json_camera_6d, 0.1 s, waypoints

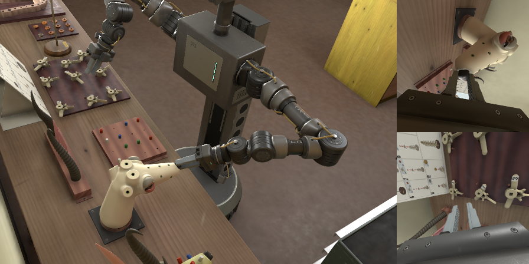R -461 -261 1625, -54 76 35, 55 1 84, 20. L -60 112 1317, -95 24 21, -30 -48 -82, 23. Base. Camera 1162, 13 -72 -68
{"right": {"position": [-0.461, -0.261, 1.625], "rotation": [-0.636, -0.646, 0.422, 0.548, 0.008, 0.837], "gripper": 0.020}, "left": {"position": [-0.060, 0.112, 1.317], "rotation": [0.095, 0.845, -0.526, -0.305, -0.479, -0.823], "gripper": 0.023}, "base": [0.000, 0.000, 0.000]}

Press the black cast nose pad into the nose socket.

{"right": {"position": [-0.461, -0.260, 1.625], "rotation": [-0.635, -0.649, 0.419, 0.548, 0.004, 0.837], "gripper": 0.020}, "left": {"position": [-0.062, 0.112, 1.317], "rotation": [0.103, 0.847, -0.521, -0.313, -0.470, -0.825], "gripper": 0.000}, "base": [0.000, 0.000, 0.000]}
